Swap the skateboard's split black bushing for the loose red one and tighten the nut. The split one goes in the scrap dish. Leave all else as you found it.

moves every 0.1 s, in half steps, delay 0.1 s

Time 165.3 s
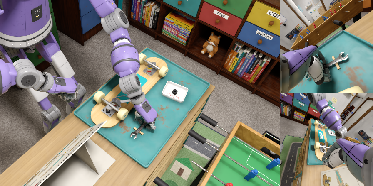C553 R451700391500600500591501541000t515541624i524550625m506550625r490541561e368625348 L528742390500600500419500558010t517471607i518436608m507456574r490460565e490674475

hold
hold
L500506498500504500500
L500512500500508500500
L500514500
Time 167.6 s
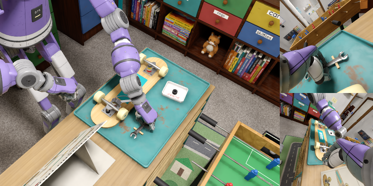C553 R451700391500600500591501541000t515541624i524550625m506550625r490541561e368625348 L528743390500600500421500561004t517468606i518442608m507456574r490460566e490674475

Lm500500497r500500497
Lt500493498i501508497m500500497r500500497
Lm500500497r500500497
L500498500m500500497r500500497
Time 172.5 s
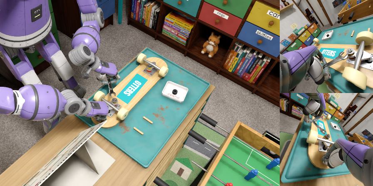C553 R479737393500600500590500544000t515543623i523548624m506545623r490543556e404646353 L487730436504600502404504472002t518466606i518443608m507455562r490457555e463692503

hold
hold
L506502497
L507502493
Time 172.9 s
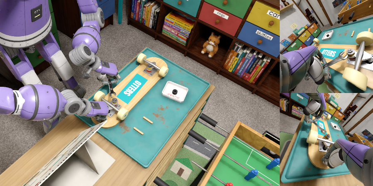C553 R479737393500600500590500544000t515543623i523548624m506545623r490543556e404646353 L487730436504600502404504472002t518466606i518443608m507455562r490457555e463692503

L507502491
L505500491
L507500491
L507500491
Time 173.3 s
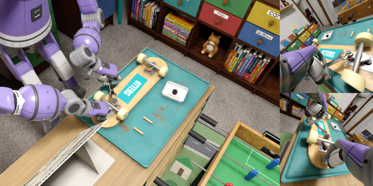C553 R479737393500600500590500544000t515543623i523548624m506545623r490543556e404646353 L488730434504600502404504472002t518466606i518443608m507455562r490457555e463692502

L507502495
L508504497498498500500
L501506494
L495506491500496500500
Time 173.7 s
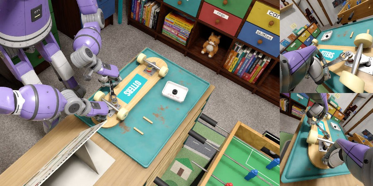C553 R479737393500600500590500544000t515543623i523548624m506545623r490543556e404646353 L489730433504600501404504471002t517466606i518443608m507455562r490457555e463692501

L499504492500498500500
L508502499500502500500
L514502502500506500500
L516502502
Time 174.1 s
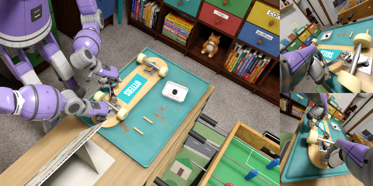C553 R479737393500600500590500544000t515543623i523548624m506545623r490543556e404646353 L489731433504600501404504471002t517466606i518443608m507455562r490457555e463692500

L508500497
L497500492500498500500
L490502489500496500500
L493502491500494500500
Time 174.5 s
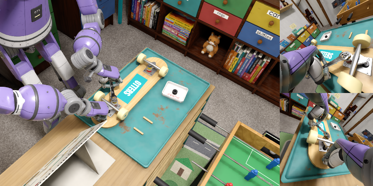C553 R479737393500600500590500544000t515543623i523548624m506545623r490543556e404646353 L490731432504600501404505472002t517466606i518443608m507455562r490457555e463692500

L501500494500498500500
L511500494500502500500
L516500496
L512502496
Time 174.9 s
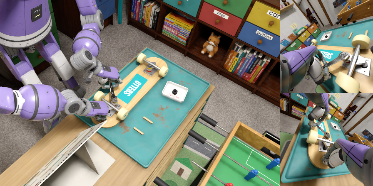C553 R479737393500600500590500544000t515543623i523548624m506545623r490543556e404646353 L490731431505600501404505471002t517466606i518443608m507455562r490457555e463692498

L507502493
L502502490
hold
L503500495
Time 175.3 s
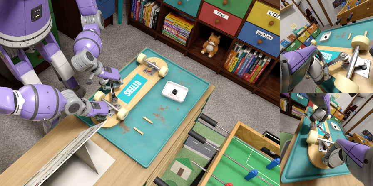C553 R479737393500600500590500544000t515543623i523548624m506545623r490543556e404646353 L491731430505600501404505471002t517466606i518443608m507455562r490457555e463692497

hold
hold
L506500497500506500500t503492495i502508496
L510500499500514500500t503490494i502509495
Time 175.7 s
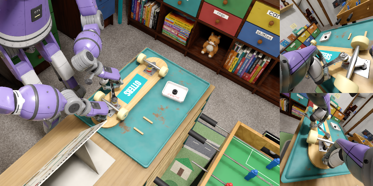C553 R479737393500600500590500544000t515543623i523548624m506545623r490543556e404646353 L491731430505600501404505471002t517466606i518443608m507455562r490457555e463692497

L518500499500528502500i502510495e530492528
L528500498500540502500e542488540
L536500497500552500500t502491495e554480551
L541500492500562500500
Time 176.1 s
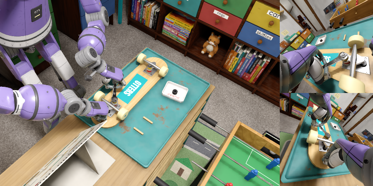C553 R479737393500600500590500544000t515543623i523548624m506545622r490543556e404646353 L494731430505600500400505492002t517466606i519443608m507455562r490457555e468690502

L543500488500568500500
L542500484500570502500
L539500480498568502500
L537500476498566502500e564456533
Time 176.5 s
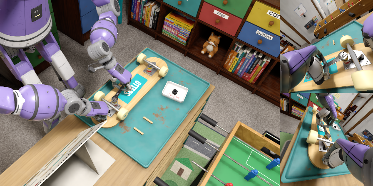C553 R479737393500600500590500544000t515543623i523548624m506545622r490543556e404646353 L502731428504600499408504538002t517466606i519443608m507455562r490457555e480684513

L531500475498558500500e556458520
L525500476500548500500
L517500479500536500500
L512500484500526502500
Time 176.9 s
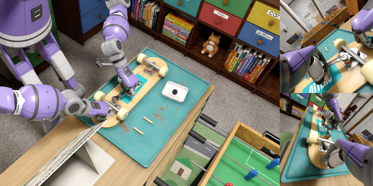C553 R479737393500600500590500544000t515543623i523548624m506545622r490543556e404646353 L508731424504600497429505570002t517466606i519443608m507455562r490457555e491676518

hold
L503500493498504502500
hold
L501502496500500500500
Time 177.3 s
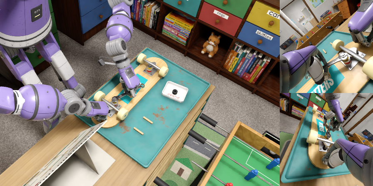C553 R479737393500600500590500544000t515543623i523548624m506545622r490543556e404646353 L509731423503600496435505576002t517466606i519443608m507455562r490457555e494674518

hold
hold
L500502498500496500500
L498502500500494500500
L496502503500490502500
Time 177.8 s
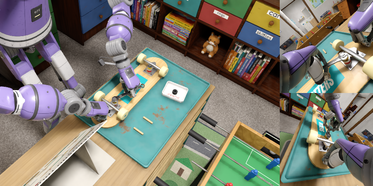C553 R479737393500600500590500544000t515543623i523548624m506545622r490543556e404646353 L509731423503600496435505576002t517466606i519443608m507455562r490457555e494674519

L497500505500486502500
L499500506500486500500
L501502508502492500500
L505504507502500500500
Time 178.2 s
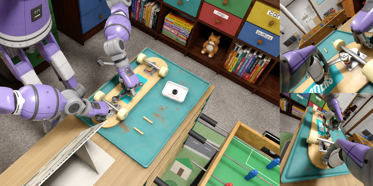C553 R479737393500600500590500544000t515543623i523548624m506545622r490543556e404646353 L508731424503600496429505570002t517466606i519443608m507455562r490457555e492675519

L511502504502506500500
L511502506500502500500
L505502509500494502500
L504502512500492502500
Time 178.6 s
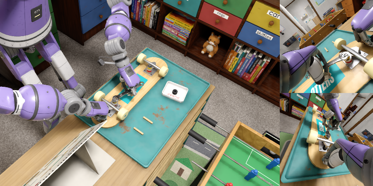C553 R479737393500600500590500544000t515543623i523548624m506545622r490543556e404646353 L509731425504600496430505571002t518466606i519443608m507455562r490457555e492675520

L503502510500490500500
L494502515500478500500
L481502519500462500500t502491496i502511493e471524494
L469500521500448500500e459534486
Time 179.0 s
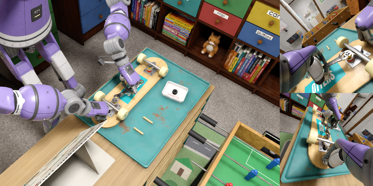C553 R479737393500600500590500544000t515543623i523548624m506545622r490543556e404646353 L509731428503600497424505565002t518466606i519443608m507455562r490457555e490676521

L464500519502442500500
L460502516502440500500
L459502512500440500500
L458502506500440500500
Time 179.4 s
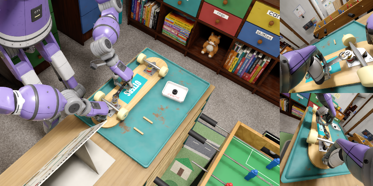C553 R479737393500600500590500544000t515543623i523548624m506545622r490543556e404646353 L502731433504600498405505531002t518466606i518443608m507455562r490457555e481683517

L458500502502440500500e443532444
L457500498502440500500e444526436
L461502494502444500500e446520437
L471502492502462500500
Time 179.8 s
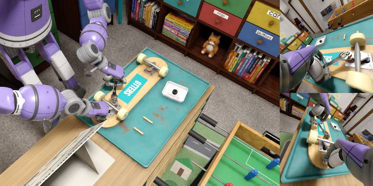C553 R479737393500600500590500544000t515543623i523548624m506545622r490543556e404646353 L493731434505600500401505490002t518466606i519443608m507455562r490457555e469690507

L484500490502482500500
L501500494
L511502494500502502500
L516502500500506502500
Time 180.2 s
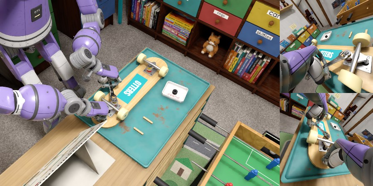C553 R479737393500600500590500544000t515543623i523548624m506545622r490543556e404646353 L489731433505600501404505473002t518466606i519443608m507455562r490457555e463692500

L516500502500506500500
L506500497500502500500
L495502493500496500500
L490502489
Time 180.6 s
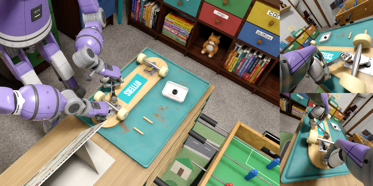C553 R479737393500600500590500544000t515543623i523548624m506545622r490543556e404646353 L491731433505600501403505476002t518466606i519443608m507455562r490457555e465691501

L491502491500496500500
L501500494
L512500496500502502500
L516500496
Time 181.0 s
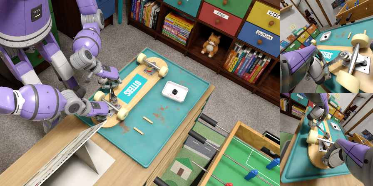C553 R479737393500600500590500544000t515543623i523548624m506545622r490543556e404646353 L489731431505600501404505473002t518466606i519443608m507455562r490457555e463692499

L514502498
L507502493500500500500
L502502490
hold
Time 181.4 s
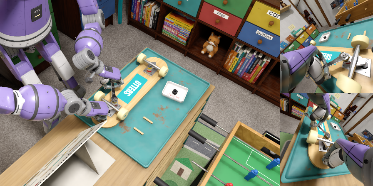C553 R479737393500600500590500544000t515543623i523548624m506545622r490543556e404646353 L491731431504600501403504474002t518466606i519443607m507455562r490457555e464691499

hold
hold
L506500497500506500500
L510500497500512500500
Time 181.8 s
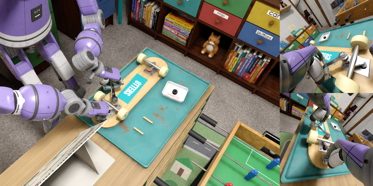C553 R479737393500600500590500544000t515543623i523548624m506545622r490543556e404646353 L491731430504600501403505475002t518466606i519443607m507455562r490457555e464691498

L516500498500522500500
L524500498500532500500
L532500497500542500500e547484542
L538500494498550500500e556478548
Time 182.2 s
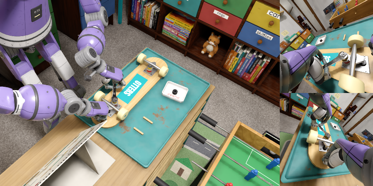C553 R479737393501600500590500544000t515543623i523548624m506545622r490543556e404646353 L494731430505600501400505492002t518466606i519444607m507455562r490457555e467691503

L541498490498558500500e560472550
L542498486500562502500e560466548
L542498482500564502500e561462542
L539500476498564500500e560460536
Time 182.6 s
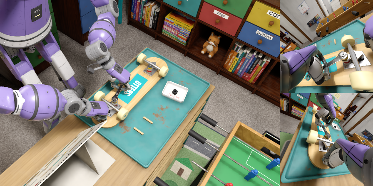C553 R479737393501600500590500544000t515543623i523548624m506545622r490543556e404646353 L501731429504600499405504532002t518466606i519444607m507455562r490457555e479685512

L536500472498562500500i502509495e556460526
L534498471498560500500e555458516
L530498469498556502500
L526498468498552502500
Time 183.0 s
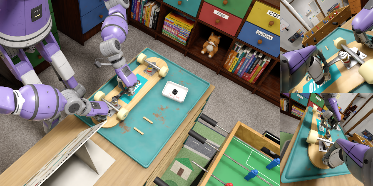C553 R479737393500600500590500544000t515543623i523548624m506545622r490543556e404646353 L507731425504600497427505568002t518467607i520444607m507455562r490457555e490677518

L522498468500546500500
L516500471500540500500
L512498474498532500500
L509498476498526502500
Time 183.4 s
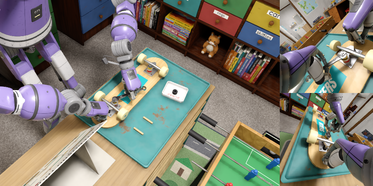C553 R479737393500600499590500544000t515543623i523548624m506545622r490543556e404646353 L511731421503600497451504587002t519467607i520445607m507455562r490457555e498671518

L507500479498518502500
L505498481498512500500
Lt501488493
hold
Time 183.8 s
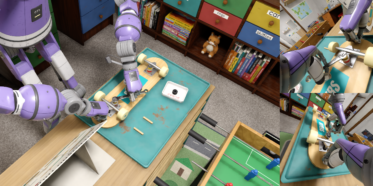C553 R479737393500600499590500544000t515543623i523548624m506545622r490543556e404646353 L511731419502600496461505592002t519467607i520445607m507455562r490457555e501668517

L502500490500502502500
hold
hold
L502498486500506500500t501487493i501509495
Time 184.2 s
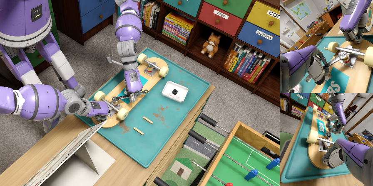C553 R479737393500600499590500544000t515543623i523548624m506545622r490543556e404646353 L512731419501600496462504593002t519467607i520445607m507455562r490457555e501668516

L503498481500514500500t501486492i501510494
L505498477500520500500
L504498473498524500500
L504498473498524500500
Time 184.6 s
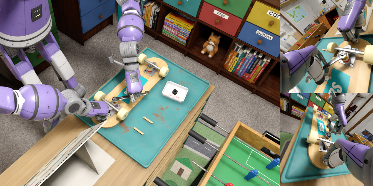C553 R479737393500600499590500544000t515543623i523548624m506545622r490543556e404646353 L512731417501600496472504596002t518467607i519445607m507455562r490457555e503666515

L502500475500518500500
L501498482500510502500
hold
L500498486
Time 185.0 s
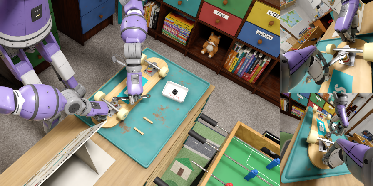C553 R479737393500600499590500544000t515543623i523548624m506545622r490543556e404646353 L512731416501600496482504598002t518467607i519445607m507455562r490457555e506663513

hold
L500498488498498500500
L498500498500482500500
L495500509500464500500
L492500513500460500500
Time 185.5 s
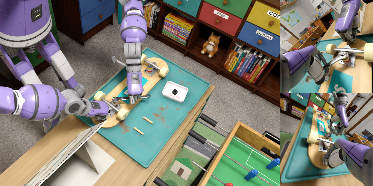C553 R479737393500600500590500544000t515543623i523548624m506545622r490543556e404646353 L512731416501600496477504597002t518467607i519445607m507455562r490457555e505664513

L492500515500466500500e476520516
L496500511500478500500
L499500506500486500500
L500502502500496500500
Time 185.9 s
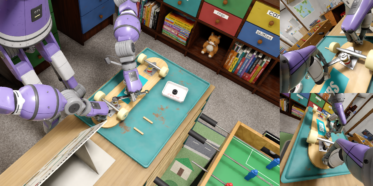C553 R479737393500600500590500544000t515543623i523548624m506545622r490543556e404646353 L511731419502600496456505589001t517465606i519443608m507455562r490457555e500669516

L504502501500504500500
L508502499500510500500
L510502501500510500500
L511502504502500500500
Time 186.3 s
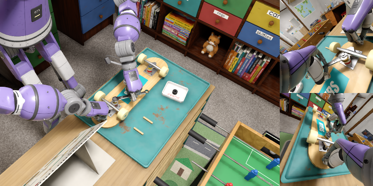C553 R479737393501600500590500544000t515543623i523548624m506545622r490543556e404646353 L512731419502600495457505590001t518465605i519443608m507455562r490457555e500668517

L509500509502492500500
L509500507500498502500
L513500504500504500500
L515500506
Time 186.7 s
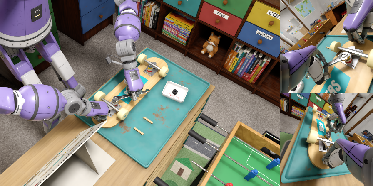C553 R479737393501600500590500544000t515543623i523548624m506545622r490543556e404646353 L513731420502600496457505590001t518465605i519443608m507455562r490457555e501668517

L516500510500500500500t501491495i502510494
L518500513500496500500t500494497i501507496m500500501r500500501
L525498517502492500500t500496498i501505497m500500502r500501502
L533488521502484500500m500501503r500501503
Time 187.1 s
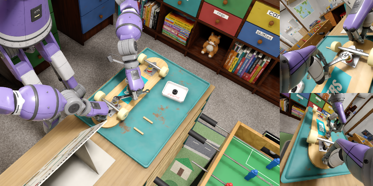C553 R479737393501600500590499544000t515543623i523548624m506545622r490543556e404646353 L513730420502600495458505590001t519465605i519443608m507455562r490457556e501667518

R500516500 L542478522500474502500t499495497i501508496
R500502500 L550476507502460502500i501509495m500500502
R500482498 L561478487504450501500i502510494
R496456499 L565492458504448501500t500493496
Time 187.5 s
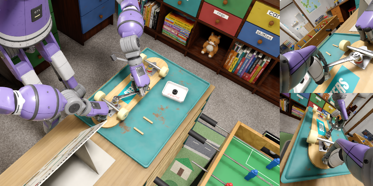C553 R479737393500600500590500544000t515544623i523548624m506545622r490543556e404646353 L520727423502600496443504582002t519466606i518441609m507456565r490458558e501667519

R488436498 L549516436503454504500t502492495i502510494e496524404
R463432497 L529550447503470504500t502489495i501510495m500500499e488524417
R443428494 L516574469502484502500e478524445
R428424494502502502500 L504574489i501509495r500500499e475522467
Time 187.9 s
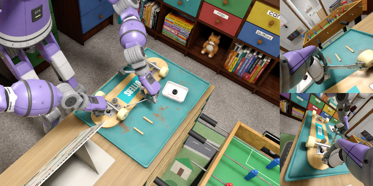C553 R476726393501600499590500544000t515544623i523549625m506545622r490543556e398640350 L531729413500600499421500561000t517464605i520445607m507455566r490458559e500671503

R422424495502504502500 L499560496t504491496i502510494m500500499e481516481
R422426495t504527486i496487493m499491494r500501499 L498542498t504490495i501511493r500499499e486510490
R426430495500502500500t502518491i498491496m499495497r500501498 L496532501t504487493i500511493m500500499r500499499
R439444495500502502500t500510495i499495498m499499500r500501498 L496524501
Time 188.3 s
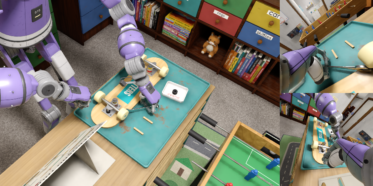C553 R461710392501600500591499542000t515544623i523549625m506545622r490543556e380630347 L532741412500600500419500559000t516463605i525449606m507455565r490458558e496674499

R457462496t499500499i500499500m500503502r500501498
R480480499t499497500i499501500m501504502r500500501 Lt506489496i501509497m500499499r500500499
Rm500503502r500499503
Rm500503501r500498504
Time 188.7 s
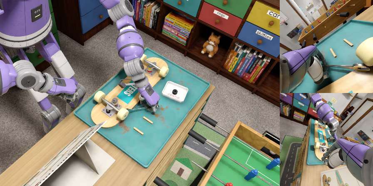C553 R451701391501600500591500541000t515543623i525550625m505547624r490544554e368625348 L532743412500600499419500559000t515461604i520449605m507455564r490457557e495675498

Rr500498504
Ri500499500
Rr500499502
R502500498
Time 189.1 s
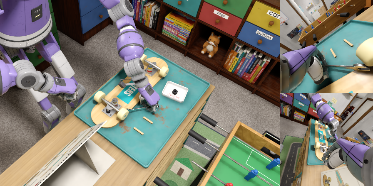C553 R451701391500600500591500541000t515543622i525551625m505549624r490542559e368625348 L532743412500600499419501559000t515462604i519449606m507455563r490457556e495675498

hold
R500502498i499499500
Lt507488494i501507496m500500499
Rm500499500
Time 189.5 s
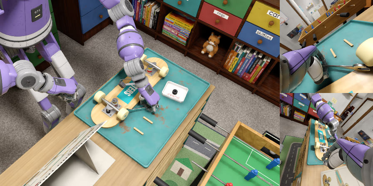C553 R451701391500600500591500541000t515542622i524551626m505550625r490541560e368625348 L532743412500600499419501559000t515462604i519449606m507455563r490457556e495675498

Rt499501500i499498499
L500506502i499509495
L505500503t506489495i499510494
L511496506
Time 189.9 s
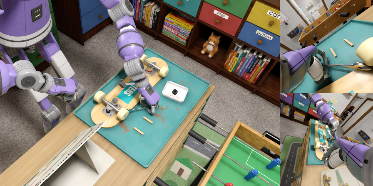C553 R451701391500600500591500541000t515542623i524550625m505549625r490541560e368625348 L532743412500600499419500559000t516461604i521449606m507455562r490457556e495675498

L520494511i501509495
L520494511
L518494510
L513498508
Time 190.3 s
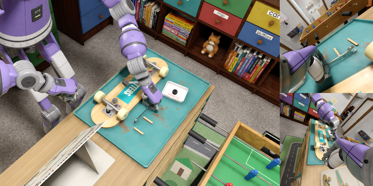C553 R451701391500600500591500541000t515542623i524550625m505549625r490541560e368625348 L535742414500600500419500559000t519462605i519448607m507455562r490457556e497674499

L509498505
L505500503
R500500500
hold
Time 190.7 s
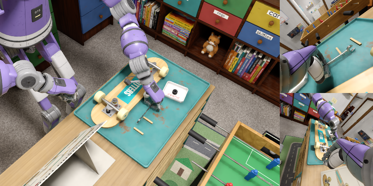C553 R451701391500600500591500541000t515542623i524550625m505549625r490541560e368625348 L537742415500600500419500559000t519462605i519448607m507455562r490457556e497673500

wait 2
L498500500
L496500501
hold
L498500500
Rm501499500
hold
Rt499502500 L498500502
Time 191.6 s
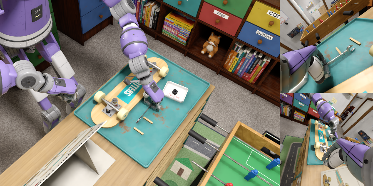C553 R451701391500600500591500541000t515542623i524550625m505549625r490541560e368625348 L536742415500600500419500559000t519462605i519448607m507455562r490457556e497673500

L497496508505498505500
Ri500498500 L494494515508498513500
L490494516511500517500
Rt499501499 L486502514513500516500t503489495
